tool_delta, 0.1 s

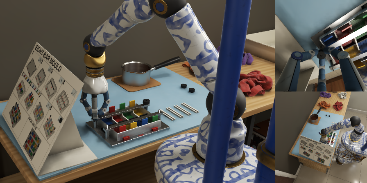R -123 627 1181, 0 100 1, 88 0 -47, 19, tips 0 -17 146, 17 5 146, -13 11 146. Base. Camera 701, 2 41 91, 100 -4 0

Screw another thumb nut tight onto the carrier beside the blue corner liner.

R499501498500500500485t500518490i471491482m521482484 B500500500
